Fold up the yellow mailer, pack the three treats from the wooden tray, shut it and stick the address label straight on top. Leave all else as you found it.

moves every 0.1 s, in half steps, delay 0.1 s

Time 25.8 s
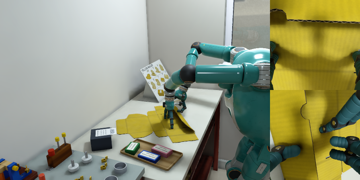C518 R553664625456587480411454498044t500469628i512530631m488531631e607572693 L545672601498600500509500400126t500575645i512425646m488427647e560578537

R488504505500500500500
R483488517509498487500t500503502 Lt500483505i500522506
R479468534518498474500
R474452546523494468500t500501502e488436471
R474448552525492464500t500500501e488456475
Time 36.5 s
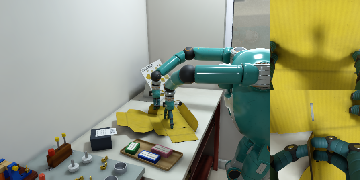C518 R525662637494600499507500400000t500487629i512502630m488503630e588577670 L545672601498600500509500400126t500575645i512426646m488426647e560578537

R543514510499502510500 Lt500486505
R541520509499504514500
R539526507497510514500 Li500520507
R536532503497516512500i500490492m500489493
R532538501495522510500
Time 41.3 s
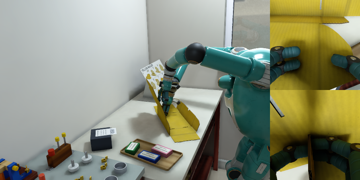C518 R538675636470595497485492401000t500486626i512502625m488502628e597577683 L535634582476597498511500401047t500533630i512470630m488469631e563550517

L568546446503500488500t500490499i500509497m500510497e502502446
L551556432505502488500t500493498i500506498m500507498e500516430
L538560425509502487500t500503499i500495502m500496501e503524421
L532566423509502487500m500493502
L526570424511502487500m500493502
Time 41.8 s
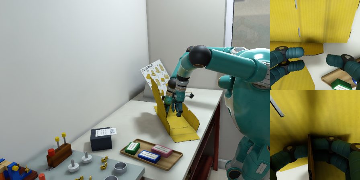C518 R538675636470595497485492401000t500486626i512502625m488502628e597577683 L552647566485599503510505401036t500528629i512474630m488475629e564551501

L520572426513502487500
L516576428513500487500i500499500
L511576439511500487500
L508572451511502489500e512540455
L502560474507500493500
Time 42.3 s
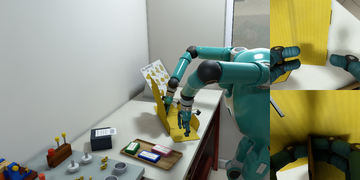C518 R538675636470595497485492401000t500486626i512502625m488502628e597577683 L558665548496599515510515402044t500532629i512470631m488470631e567562480

L498548494
L492540505
R496538504 L493536509
L495522508
hold
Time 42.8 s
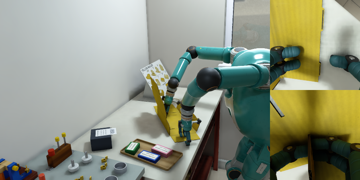C518 R538675636470595497485492401000t500486626i512502625m488502628e597577683 L558675546497599517511517402044t500531627i512470631m488470631e567569479

Lt500500503
hold
Lt500500504
L495506510
L495500514t500500505
L494498521
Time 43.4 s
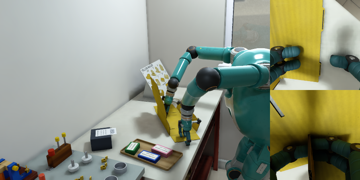C518 R538675636470595497485492401000t500486626i512502625m488502628e596577683 L558675546497599516511516402044t500532628i512470631m488470631e566569480

L494500523
L492502525
L492504525
L493504517t500501500
L495504512t500498499
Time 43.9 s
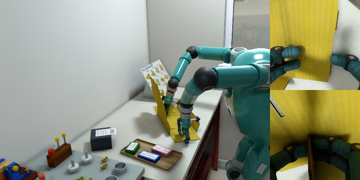C518 R538675636470595497485492401000t500486626i512502625m488502628e596577683 L558674551497599516511516402046t500533632i512470631m488470631e564570483

hold
Lt500495499
Lt500494499
L495504514t500494498
L494504521t500493498
L494504521t500492498
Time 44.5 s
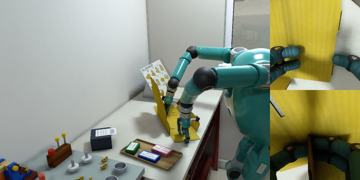C518 R538675636470595497485492401000t500486626i512502625m488502628e597577683 L558674552497599516511516402049t500536631i512470631m488470631e564570484

Lt500490498
L495504516504502500500t500488498
Lt500487497
L493502517t500486497
L494496519t500485497
L494486521t500484496
L494474525e501480508
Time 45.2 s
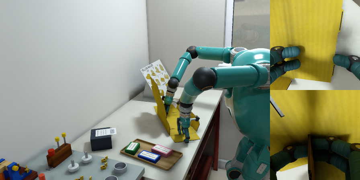C518 R538675636470595497485492401000t500486626i512502625m488502628e597577683 L558673552498599516511516402050t500537631i512470631m488470631e564570484

L492466529t500482494
L493462533
L493464539t500480493
L492468543t500480493
L492474549t500479493
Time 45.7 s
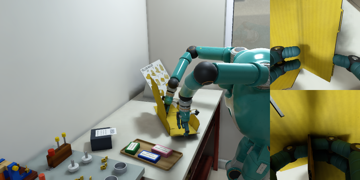C518 R538675636470595497485493401000t500486626i512502625m488502628e597577683 L557665554497599515512515402049t500536630i512470631m488470631e565564484

L492480551
L494490547t500487499
L496498528
Lt500501504
Lt500505505
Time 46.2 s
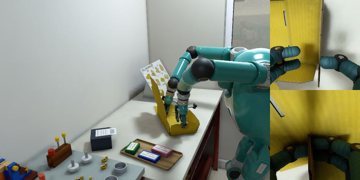C518 R538675636470595497485492401000t500486626i512502625m488502628e597577683 L557659563498599517510517402028t500515622i512470631m488470631e563562489

Lt500509506
Lt500511506
Lt500513507
Lt500513507
Lt500512507
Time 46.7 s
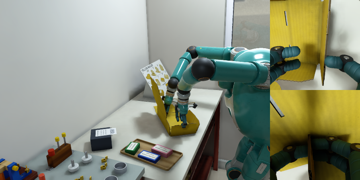C518 R538675636470595497485492401000t500486626i512502625m488502628e597577683 L557658562497598517510517402037t500525626i512470631m488470631e564562489

hold
Lt500507505
L494506497t500508508i500494506m500494506
L496488478t500513517i500490515m500490515
L501478460502492500500t500527518i500483514m500483514
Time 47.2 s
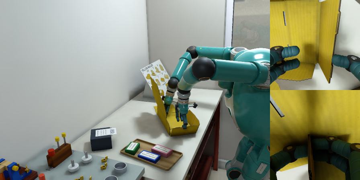C518 R538675636470595497485492401000t500486626i512502625m488502628e597577683 L557658561498599516511517402053t500537632i512466634m488466634e564561489

R498536504 L510484455504476500500t500517511i500487509m500487509e528478452
L517496458504460500500t500505502i500492503
L516502471502452500500t500495499m500497501
L514504479502448500500t500497499
R496538504 L513504485502446500500t500497499
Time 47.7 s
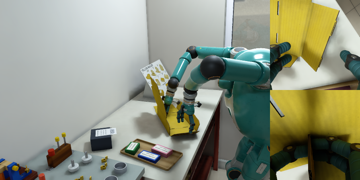C518 R538675636470595497485492401000t500486626i512502625m488502628e597577683 L561655551491598517539519410084t500552646i512450646m488451646e570558478

L511504489502446498500
L509504493502448498500
L504504496502448500500
L500506500502446500500e491506513
L494508504502446500500
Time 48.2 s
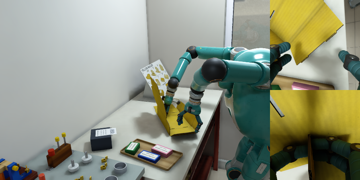C518 R538675636470595497485492401000t500486626i512502625m488502628e597577683 L564655548483598513577521440083t500550646i512450646m488450646e571560475

L487510509502446500500
L481514512502446500500
L477516514500448500500
L471520514500448500500
L461526517500448500500e479520540
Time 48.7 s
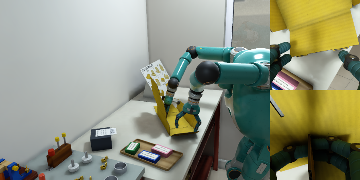C518 R538675636470595497485492401000t500486626i512502625m488502628e597577683 L561657550478597504596522483083t500551646i512450646m488450646e566564482

L450534530504454502500e478524544
L436544549506464505500t500492501
R504540496 L433544568509472511500t500484502
R496506502498500498500 L499496506500502500500t500476504 B500500500
R502506496498498498500 Lt500468505
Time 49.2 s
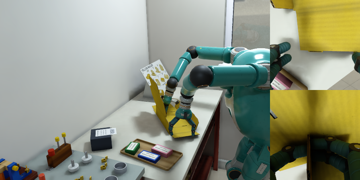C518 R535674638469595499484494402000t500483627i512500626m488499627e597577683 L553665549483598493599517502103t500571641i512450646m488450646e562569490

hold
Lt500499500
Lt500507500
R502514500i500491495m500491494
R502522502
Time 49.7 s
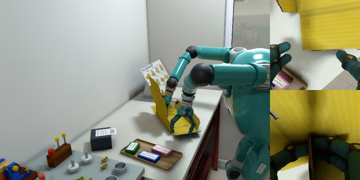C518 R535674637470595498485493401000t500486629i512501628m488501629e597577683 L555661549482598494598518502080t500548646i512450646m488450646e563567487

R504528502
hold
hold
R504528500
hold
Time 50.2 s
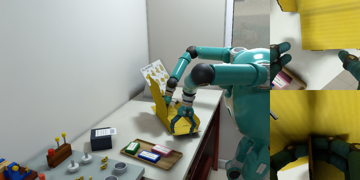C518 R535674637469595498485493401000t500486628i512501627m488501629e597577683 L555662548482598494598518502082t500550646i512450646m488450646e563567487

R504532502
R506540505
R509546507
R509544507
R508542505i500491498m500491495
L496502502
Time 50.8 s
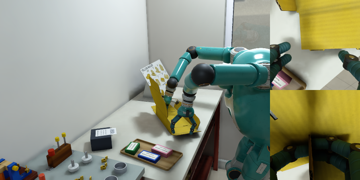C518 R535674637469595498485493401000t500486627i512502626m488501628e597577683 L555662548482598494598518502082t500550646i512450646m488450646e563567487

hold
hold
L497472506502496500500
L497448514504492502500
L493460537507480507500e498476522
R508540505 L489494555509468511500e484500548
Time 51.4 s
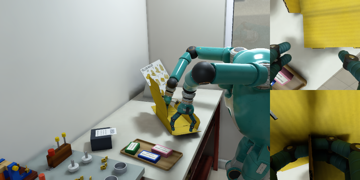C518 R535674637469595498485493401000t500486627i512502626m488501628e597577683 L555656549482598495598519505082t500550646i512450646m488450646e564564486

L475528542507474507500e481522542
L467552519502488502500
L470552527500496502500
L484536548500498506500
L511518555499500506500
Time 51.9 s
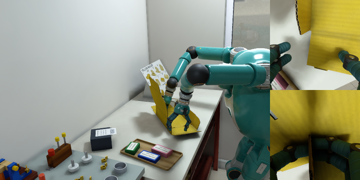C518 R535674637469595498485493401000t500486627i512502626m488501628e597577683 L550663559477597495594524523082t500550646i512450646m488450646e560569497

L538506547
L552500542
L556500542e496502547
L548500552502500496500e498502554
L533498563501500492500e499504556
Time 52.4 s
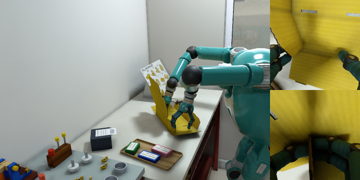C518 R535674637469595498485493401000t500486627i512502626m488501628e597577683 L560665571474596495594527523083t500550646i512449646m488450646e558573510

L512496571503500490500i500502500e500508552
L494490571503502490500
L485464561503502488500
L486442545503500486500
L499440518505498488500
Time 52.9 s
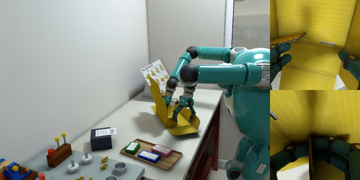C518 R535674637469595498485493401000t500486627i512502626m488501628e597577683 L564661588483598497596518523082t500550646i512451646m488450646e558574523

L517452491505496488500
L547476460503492490500
L567496440501488494500i500499500e500486456
L567510434501484494500e500492454
L549518442501484492500
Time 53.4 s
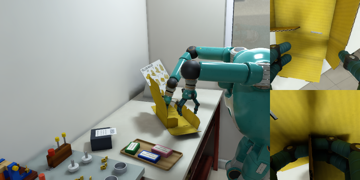C518 R535674637469595498485493401000t500486627i512502626m488501628e597577683 L573650583492600499595508529082t500550646i512451646m488450646e558568515

L527538460501488490500
L506554477501492492500
L483550487501492494500
L469534493502490496500
L476520496500492498500
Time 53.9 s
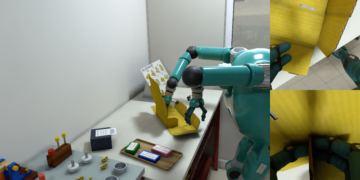C518 R535674637469595498485493401000t500486627i512502626m488501628e597577683 L579660573498600501592502540083t500550646i512451646m488450646e558574506

hold
hold
hold
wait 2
L494502504
hold
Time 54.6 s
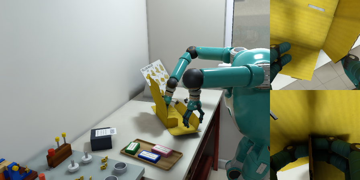C518 R535674637469595498485493401000t500486627i512502626m488501628e597577683 L577662572499600501590501543083t500550646i512451646m488450646e558576505

hold
hold
L472500500500502498500
L446500500500502496500
L434500507500504496500
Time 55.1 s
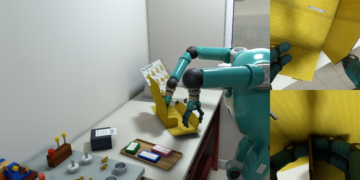C518 R535674637469595498485492401000t500486627i512502626m488501628e597577683 L575662572499600501591501542083t500551646i512451646m488450646e558576505

L438502521498508498500
L445502539498514500500e497498534
L454500550500520502500
L465500557500526504500
L473502562499530506500t500500499
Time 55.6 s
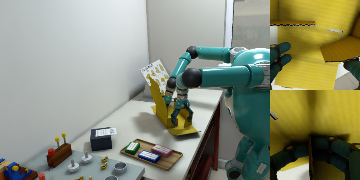C518 R535674637469595498485493401000t500486627i512502626m488501628e597577683 L560662579500600500595500532083t500551646i512451646m488450646e558576510

L475502564497534508500
L473500566499538510500
L471502557499538512500
L468502545501536512500i500498500
L472502528500522506500m500494500
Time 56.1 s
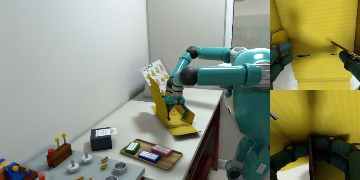C518 R535674637469595498485492401000t500486627i512502626m488501628e597577683 L554662595493600500600507501080t500551645i512451647m488456647e558578525

L485504513t500500501m500488500
R508542505 L507508513500488494500m500485500
L526508522499474488500m500484499e504506524
L538508525501468484500m500487498e504508526
L540506521501472486500m500493499
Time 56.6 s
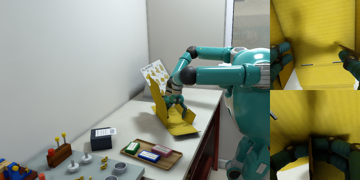C518 R535674637469595498485493401000t500486627i512502626m488501628e597577683 L555662601494600500600506500083t500550646i512450647m488449647e559578530

L525506512501484490500m500496499
L508500505m500499500
L496486502t500500499i500501500m500499500
L490470501t500496500i500504500m500505501
L488460501t500492500i500507500m500509501
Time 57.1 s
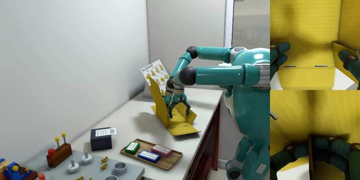C518 R535674637469595498485493401000t500486627i512502626m488501628e597577683 L561661604500600500599500513086t500550646i512450647m488443646e559579532

L488458501t500489500i500509500m500511501
L488462501t500493500i500506500
L490468501t500508500i500494500m500499500
L492480503m500497500
hold
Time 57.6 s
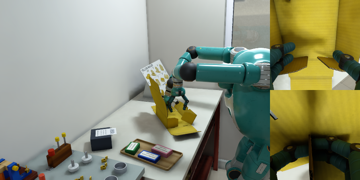C518 R535674637469595498485493401000t500486627i512502626m488501628e597577683 L559650603500600500599500513069t500541646i512457647m488454647e559574531

hold
hold
hold
hold
L496504500
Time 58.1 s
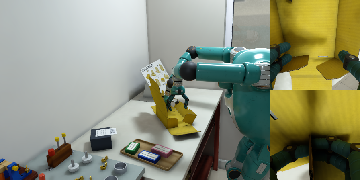C518 R535674637469595498485493401000t500486627i512502626m488501628e597577683 L559649603500600500599500513082t500550646i512450647m488451647e559573531

hold
hold
hold
L504500476500496500500t500508500i500492500m500492500
L511496445500492500500t500512500i500489500m500489500e494480446
L519494420500490498500
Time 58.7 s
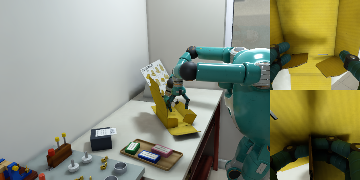C518 R535674637469595497485492401000t500486627i512502626m488501628e597577683 L560649600500600500599500515090t500554646i512447647m488447647e559573529

L525494410500490498500
L528500405500488498500
L530502405500486498500
L532508407500484498500
L535516409500484498500e517492416
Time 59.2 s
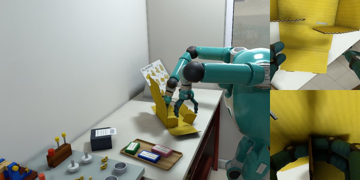C518 R535674637469595498485492401000t500486627i512502626m488501628e597577683 L568648575500600501597500526105t500562646i512440647m488440647e559568505

L535524411500482498500
L535528413502482500500
L535536417504482500500
L532544425504482502500
L522550448506488501500
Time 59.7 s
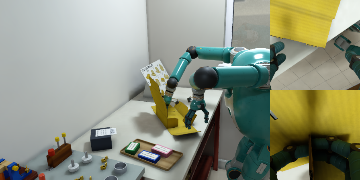C518 R535674637469595498485493401000t500486627i512502626m488501628e597577683 L578655551499600504591499542105t500562646i512440647m488440647e565569482

L510552473508496503500
L501550490510500503500
L498548500512504503500
L495538508510504503500e503524494
L493528517508502503500
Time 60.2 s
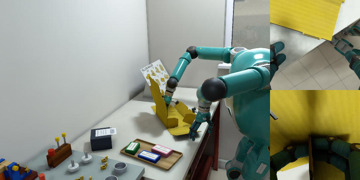C518 R535674637469595498485493401000t500486627i512502626m488501628e597577683 L581667546496599513590498544105t500562646i512440647m488440647e570578471

L492516525
L492504529502498500500
L491492531498496502500
L491486533496494504500
L495482539496492504500
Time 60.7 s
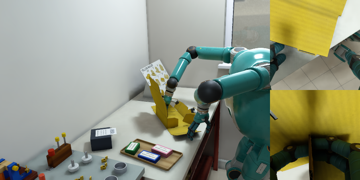C518 R535674637469595498485493401000t500486627i512502626m488501628e597577683 L579669553493599515589499545105t500562646i512440647m488440647e567581476

L502482544496490502500
L506486552494492499500e471500565
L506490554496494494500e475498566
L503496536498496494500
hold
